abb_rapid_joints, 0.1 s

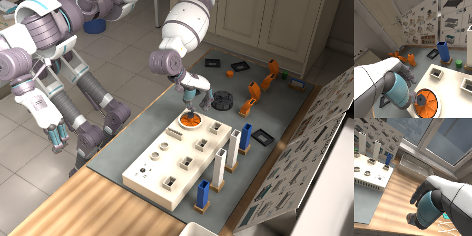R joints 149 106 -87 130 -101 85 -142, 501 -542 234, 0 0 -100, 96 -26 0, 28, tips 21 34 153, 29 82 154, 6 83 154. L joints 148 9 -111 99 89 -101 145, 708 -69 122, 0 0 -100, -49 -87 0, 23, tips 20 -45 149, 33 -88 154, 10 -89 155. Torso joints 292. Base. Camera 1239 -1026 1077, -40 62 -68, 84 55 1
T_ROB_R: MoveAbsJ [149.2,105.6,-87.1,129.8,-101.4,85.0,-142.1], vmax, fine, tool0;
T_ROB_R: g_MoveTo 28.0;
T_ROB_R: Set_thumb [21.3,34.0,152.7];
T_ROB_R: Set_index [29.3,82.2,154.1];
T_ROB_R: Set_middle [5.7,82.6,154.3];
T_ROB_L: MoveAbsJ [147.7,8.8,-110.7,98.7,88.6,-101.5,144.9], vmax, fine, tool0;
T_ROB_L: g_MoveTo 22.7;
T_ROB_L: Set_thumb [19.8,-45.4,149.4];
T_ROB_L: Set_index [33.5,-88.4,154.4];
T_ROB_L: Set_middle [9.5,-88.7,154.8];
Set_torso [291.8];
Set_base [0.0,0.0,0.0];

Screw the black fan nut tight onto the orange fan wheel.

T_ROB_R: MoveAbsJ [149.2,105.6,-87.1,129.7,-101.5,84.9,-142.1], vmax, fine, tool0;
T_ROB_R: g_MoveTo 27.9;
T_ROB_R: Set_thumb [22.0,33.4,152.7];
T_ROB_R: Set_index [29.4,82.2,154.2];
T_ROB_R: Set_middle [5.7,83.3,154.3];
T_ROB_L: MoveAbsJ [148.3,9.9,-110.7,101.9,89.5,-101.3,147.3], vmax, fine, tool0;
T_ROB_L: g_MoveTo 47.9;
T_ROB_L: Set_thumb [33.4,-19.0,154.1];
T_ROB_L: Set_index [33.4,-88.3,154.7];
Set_base [-0.2,-0.2,-0.1];
